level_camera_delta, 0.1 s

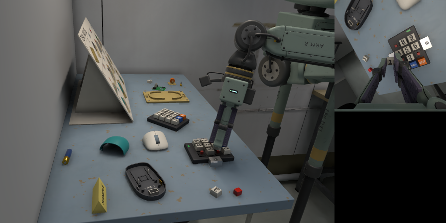R 150 325 582, -18 95 -24, 26 28 92, 16. Base. Camera 396, 3 41 91, 100 -7 0

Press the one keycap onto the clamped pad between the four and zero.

R506504517519459497492 B500500500
